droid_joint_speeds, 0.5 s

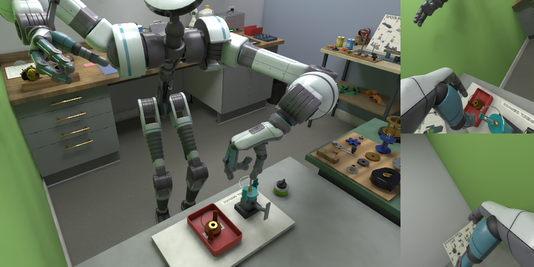R joints 55 141 -25 135 -54 -13 -109, 595 -348 518, 57 73 -39, 82 -54 19, 119, tips 21 -14 152, 30 130 154, 6 130 155. L joints 108 38 -69 96 108 -66 -54, 737 5 193, 15 -17 -97, 22 97 -14, 29, tips 21 -24 153, 22 -92 154, 9 -54 93. Torso joints 379. Base. Camera 1271 -335 735, -78 31 -54, 37 93 0

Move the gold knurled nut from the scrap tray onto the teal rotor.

[0.01, 0.01, 0.00, 0.00, 0.00, 0.00, 0.00, 0.00, 0.000, 0.000, 0.000, 0.000, 0.000, 0.000, 0.000, 0.000, 0.000, -0.01, -0.55, -0.02, -0.86, 0.44, -0.66, -0.71, 0.82, 0.000, -0.007, 0.000, 0.001, 0.009, 0.000, 0.000, 0.000, 0.000, -0.002, 0.000, 0.000, 0.000]
